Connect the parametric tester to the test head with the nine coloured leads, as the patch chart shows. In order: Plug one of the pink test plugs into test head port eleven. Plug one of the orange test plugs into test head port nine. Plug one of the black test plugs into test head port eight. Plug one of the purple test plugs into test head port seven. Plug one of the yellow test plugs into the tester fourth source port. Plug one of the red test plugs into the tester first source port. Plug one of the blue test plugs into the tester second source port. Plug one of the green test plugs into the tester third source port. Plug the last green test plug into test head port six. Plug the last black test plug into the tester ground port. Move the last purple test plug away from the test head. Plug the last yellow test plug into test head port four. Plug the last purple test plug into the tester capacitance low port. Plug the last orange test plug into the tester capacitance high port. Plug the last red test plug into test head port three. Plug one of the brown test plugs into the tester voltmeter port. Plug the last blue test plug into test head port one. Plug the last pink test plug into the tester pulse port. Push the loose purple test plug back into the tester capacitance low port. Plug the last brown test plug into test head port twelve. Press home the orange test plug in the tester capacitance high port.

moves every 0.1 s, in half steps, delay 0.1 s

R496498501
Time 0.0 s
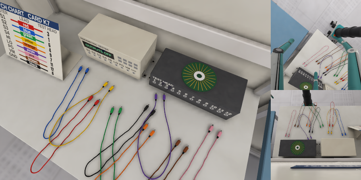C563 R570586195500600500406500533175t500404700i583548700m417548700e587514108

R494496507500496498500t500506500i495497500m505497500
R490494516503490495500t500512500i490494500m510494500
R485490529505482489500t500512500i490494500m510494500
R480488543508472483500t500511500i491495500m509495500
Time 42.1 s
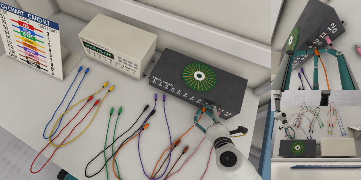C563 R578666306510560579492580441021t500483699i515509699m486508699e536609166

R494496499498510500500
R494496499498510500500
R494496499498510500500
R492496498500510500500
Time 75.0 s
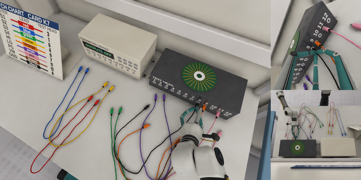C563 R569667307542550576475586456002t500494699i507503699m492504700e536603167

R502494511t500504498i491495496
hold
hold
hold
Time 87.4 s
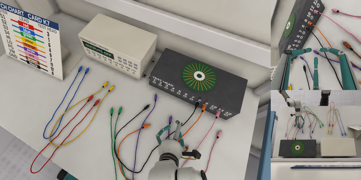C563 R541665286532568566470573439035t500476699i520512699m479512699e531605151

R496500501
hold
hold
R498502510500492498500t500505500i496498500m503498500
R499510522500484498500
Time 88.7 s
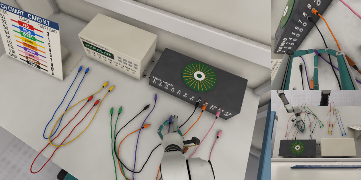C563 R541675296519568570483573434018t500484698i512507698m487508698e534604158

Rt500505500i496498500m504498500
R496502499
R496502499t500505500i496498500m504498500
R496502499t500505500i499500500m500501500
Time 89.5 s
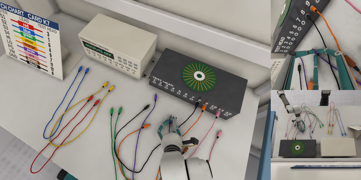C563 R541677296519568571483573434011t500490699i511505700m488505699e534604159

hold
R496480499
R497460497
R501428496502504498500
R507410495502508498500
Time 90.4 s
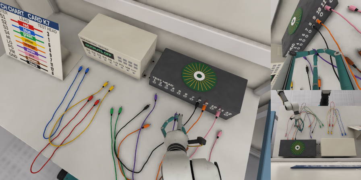C563 R545663295525567570478574437008t500492698i510504699m489504699e533604156

R547522519505526497500
R530530519
R513524513e507492524
hold
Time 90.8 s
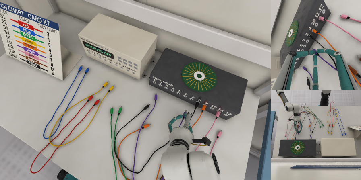C563 R554665298536565567470576443007t500492698i510504699m489504699e534602161

hold
R498498500
hold
hold
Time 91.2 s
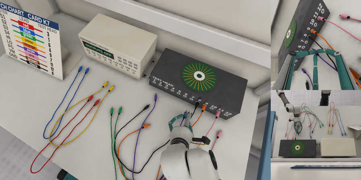C563 R555667299537564567469577443007t500492698i510504699m489504699e535601163

R503496513502500500500t500508497i485493494m515494494
R512494527i484493494m516493494
R522492546502500498500i483493494
R530494556502500498500m517493494
R529494554e508484553
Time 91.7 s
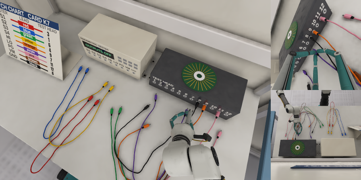C563 R557666302537564568469577444006t500494697i510504699m489504699e535600166

R523494544i483493493e506484545
R515494532e502490535
R511496525e504490526
R507500516
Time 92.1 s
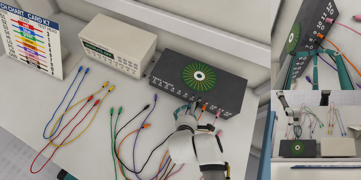C563 R561666310537563568470578445006t500494697i510504699m489504699e536598174

R505500513
R504498511
R502498511
R502498509
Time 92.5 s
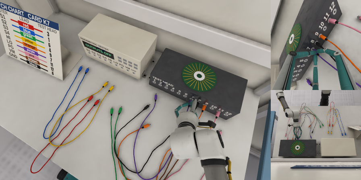C563 R563666313537563568469578445005t500495697i510504699m489504699e537597177

hold
R501498506t500504499
hold
hold
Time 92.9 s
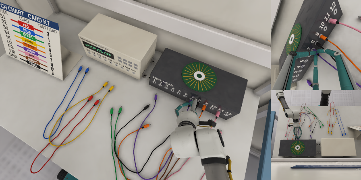C563 R563666313537563568469577445005t500496696i510504699m489505699e537596178

R501498506t500509497i475489489m524488489
R500498508t500510497i473488488m525487488
R502498511m526487488
R503498513i473488487
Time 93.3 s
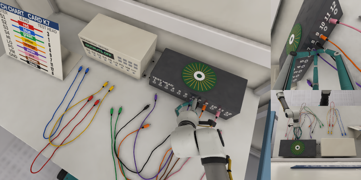C563 R563666314537563568469578445004t500497696i510504699m490505699e537596178

R505498513t500508497
R505498515i474488488m525487488
R505498515
R505498515t500505498
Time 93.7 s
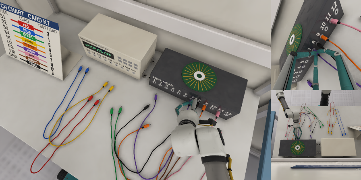C563 R564666314537563568469577445003t500499696i509505699m490505699e537596179

hold
Rt500503500m526488488
hold
Rt500502500i473488487m527489488
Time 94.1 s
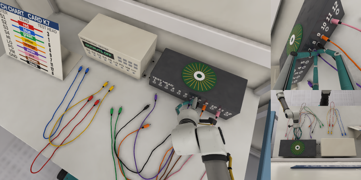C563 R564666315537563568469577445002t500500695i509505699m489505699e537596180

Rt500503499i471489486m529489487
Ri472489487m528490487
Ri472490487m527491488
Rt500502500i486495495m514495495
R498498502t500500501i500500501m500500501
R495494497t500499500i501500500m499500500
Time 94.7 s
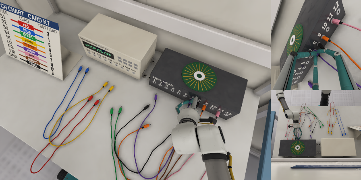C563 R564666316537563568469578445003t500499695i510505699m489505699e537596180

R492488490t500498500i501500500m499500500
R489478483t500499500i499499499m501499499
R485462476t500499500i499500499m501500499
R467456474t500491501i504503499m495504499
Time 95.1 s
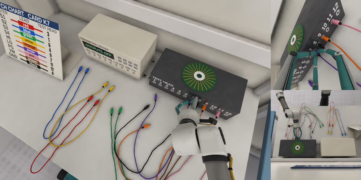C563 R564664314537563568470578445006t500498696i511505699m488505699e537596179

R440458476t500483502i510507500m490507500
R408470489t500483503m492506501
R382480504498502502500t500489503e499480522
R367488517t500494502e500472551
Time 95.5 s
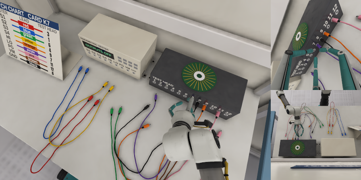C563 R554658311537563568470578445031t500480698i520511699m479511699e536596174

R361494524496504501500e498464569
R359496525e496464579
R356496527498504502500
R356496527
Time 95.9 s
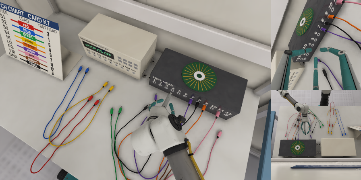C563 R532658315538564567468577444035t500476700i521512699m479512699e536590184

R356496527498504502500e481466610
R357498525e476468614
R356498527498504502500e465466623
R357498525e460470622
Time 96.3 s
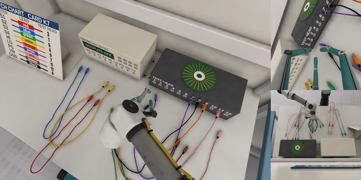C563 R510658319539565565466576444035t500476700i521512699m479512699e533584202

R356498527498502502500e448472628
R358498527496502501500
R356498527
R358498527498504502500
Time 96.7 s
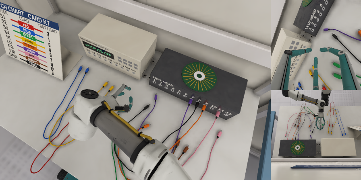C563 R487658324539567564465575443035t500476700i521512699m479512699e525579223

R357498525498504502500e415490622
R370510532e414500614
R391530545
R422544552500502500500
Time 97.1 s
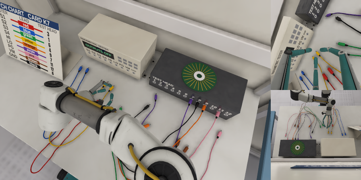C563 R465659328540568562463574443035t500476700i521512699m479512699e512577244

R456550549
R479540536
R494524519
hold
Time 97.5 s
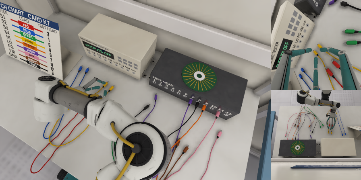C563 R458666336541568561463573443035t500476700i521512699m479512699e503582255

hold
R498498500
hold
R498498502t500503500i498499500m503499500
R497504514t500505500i496498500m505498500
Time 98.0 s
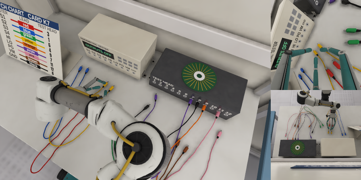C563 R458667337540568561463574443035t500476700i521512699m479511699e503584256

R495512530m504498500e487508513
R494522542498500502500t500502499m503498499
R495528548t500507498i493496498m508495498
R495530538t500500501i499500500m500500501
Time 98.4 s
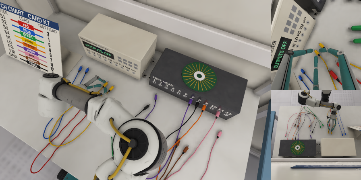C563 R458669341540568561463573443025t500482699i517510699m484509699e501585258

R497532524500502500500t500499501m498501501
R497530512t500496501
R497528503
R498520500
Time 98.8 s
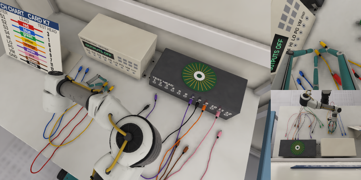C563 R457675345541569560462573443024t500481700i516509699m484509700e499588261

Rt500503500i499499501m503498500
R498502500t500505500i497498501m505497500
R496502499t500505500
R498502500t500505500i495498500m505498500
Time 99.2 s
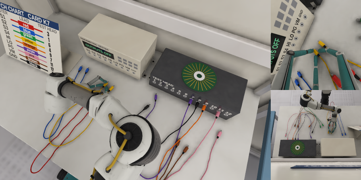C563 R458677345541569560462573443018t500485700i514508700m487507700e499590261

R498502500t500505500i495498500m505498500
R498502500t500501500i498500500m501500500
Rt500503498i494498497m506497497
Rt500506497i489495495m511495495
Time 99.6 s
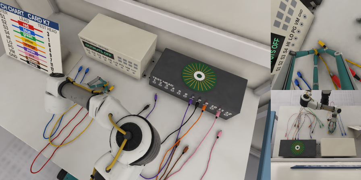C563 R457677345541569560462573443011t500489700i512505700m489505700e499591261

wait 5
R496500499i489497497
hold
hold
hold
R497480497
R495460497i489497496m511497496
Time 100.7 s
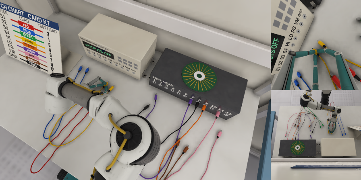C563 R457678346541568560462573443008t500491698i511504699m490504699e498591261

R492428500502498500500e506460485
R485408505502496498500t500503499m512497496e502446484
R464410521507488495500
R444430538510482492500i488497496
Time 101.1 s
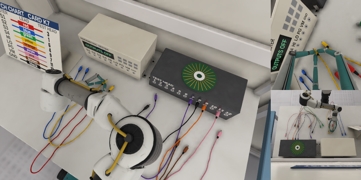C563 R457669346540568561462573443008t500492698i511504699m490504699e499586260

R436472555512478492500m512497496
R443510561514478493500
R461534553
R481540537507490495500t500502499i488498496m512498496
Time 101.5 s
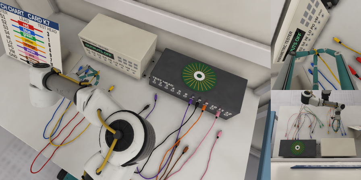C563 R448662354536563569471578444008t500492698i511504699m490504699e494583263

R493528521
Rt500502500
hold
hold
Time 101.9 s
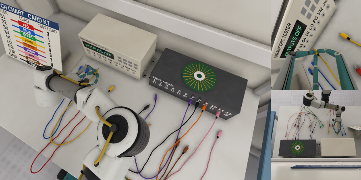C563 R446667359534560572475580445008t500492697i511505699m490505699e492587265

hold
R506496512497500503500t500503499i485496495m514496495
R514494528493500505500t500505498i483495493m517495494e505502497
R526492547492500506500t500506498i482495493e505502497
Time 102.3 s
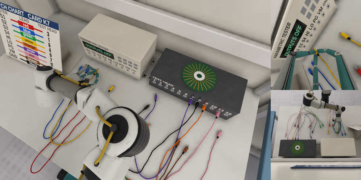C563 R446667359533561572475580445008t500493698i511505699m490505699e492587265

R532492559493500505500m518495493
R530492556495500503500t500505498
R526494547
R519496535
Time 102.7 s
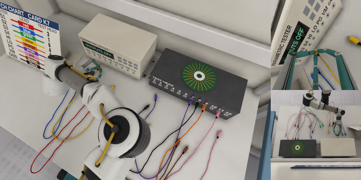C563 R451667367532565569472576442006t500494697i511505699m490505699e493588265

R513498525500500500500t500504499
R506500518
R505500513i482496493m518495493
R504500511
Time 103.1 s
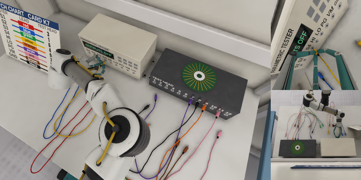C563 R453667372532565569472576441006t500494697i511505699m490505699e492589265

R504498509t500503499m518496494
R506498510
hold
R505500507t500501500
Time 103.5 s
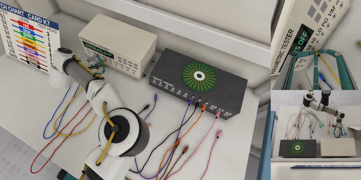C563 R454667373532565569472576441007t500495697i511507699m490506699e492590266

hold
Rm518494493
hold
R500498500t500499500i484494494m517495494
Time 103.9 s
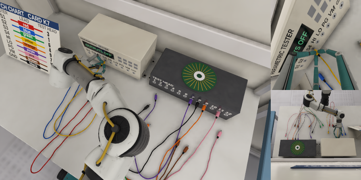C563 R454667373531565569472576441007t500496697i510507699m490507699e492590266

R494498488t500498501i485494495m516495495
R488498479t500497501i486495495m515496495
R480498469500500498500
R476498462i486497495m514497495
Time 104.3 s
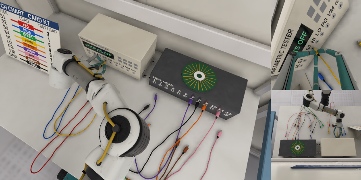C563 R454667372532565569472576441007t500493698i511506699m490506699e493590265

R476496462500502498500
R482498471500502498500m513497495
R488498483
hold
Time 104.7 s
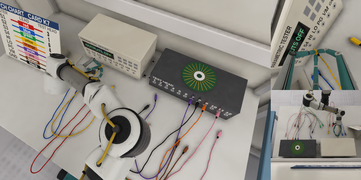C563 R450667367533565569472576442008t500492698i511506699m490505699e493588265

Ri487498496
R497498497
hold
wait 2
R504498511502500498500t500503499i481495493m518495493e498500502
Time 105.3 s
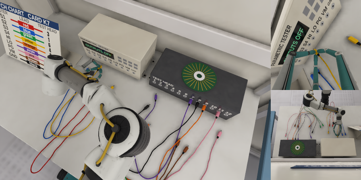C563 R450667366533565569472576442008t500492698i511506699m490505699e492588265

R510496521505498497500t500504499i480494493m519495493e498500502
R512496527507498495500
R512496529507498495500i482495493m518496493
R511496525t500502499
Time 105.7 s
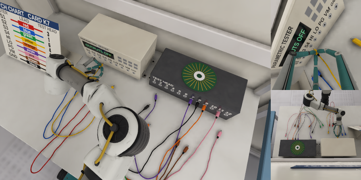C563 R451666369533562571474578443007t500494698i511505699m490505699e492588265

R509498523504500499500
R507500516
R505500513
R506500512
